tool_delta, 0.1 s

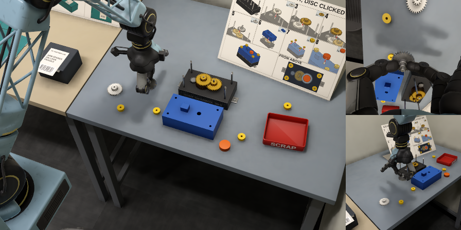R -156 1192 1014, 0 100 0, 21 0 98, 15, tips 0 -21 157, 30 126 155, 0 17 159, -30 126 155. Base. Camera 1291, -5 80 59, 100 6 0

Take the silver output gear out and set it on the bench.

R529491543500500495485t500504498i500500500m500493497r500500500 B500500500
